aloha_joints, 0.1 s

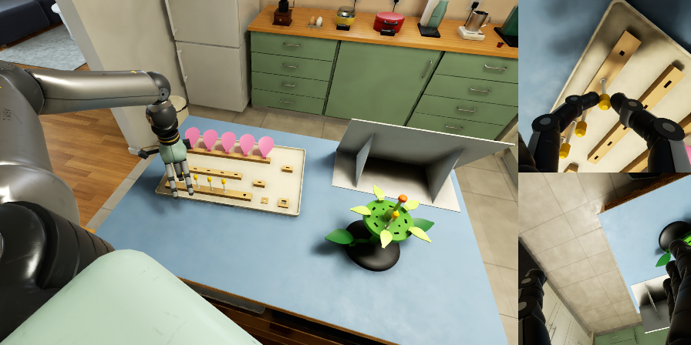R joints -11 146 20 102 -73 52 37, 463 -375 482, 0 0 -100, 0 100 0, 126, tips 0 -75 145, 23 74 147, 0 74 147, -23 74 147. L joints 100 74 -125 83 -66 6 -30, 448 576 85, -1 0 -100, 63 78 -1, 11, tips 0 15 145, 23 -102 129, 0 -13 147, -23 -102 130. Torso joints 851. Base. Head 34 48. Camera 120 45 716, 56 37 -74, 55 -83 0
[1.748, 1.300, -2.176, 1.444, -1.155, 0.101, -0.530, 0.08, 0.000, 0.015, 0.145, 0.023, -0.102, 0.129, 0.000, -0.013, 0.147, -0.023, -0.102, 0.130, -0.201, 2.548, 0.342, 1.787, -1.272, 0.915, 0.648, 1.00, 0.000, -0.075, 0.145, 0.023, 0.074, 0.147, 0.000, 0.074, 0.147, -0.023, 0.074, 0.147, 0.851, 0.000, 0.000, 0.000, 0.585, 0.833]

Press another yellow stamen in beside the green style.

[1.747, 1.300, -2.175, 1.444, -1.156, 0.101, -0.530, 0.00, 0.000, 0.009, 0.143, 0.023, -0.096, 0.134, 0.000, -0.004, 0.143, -0.023, -0.096, 0.135, -0.201, 2.548, 0.342, 1.787, -1.272, 0.915, 0.648, 1.00, 0.000, -0.075, 0.145, 0.023, 0.074, 0.147, 0.000, 0.074, 0.147, -0.023, 0.074, 0.147, 0.851, 0.000, 0.000, 0.000, 0.587, 0.833]
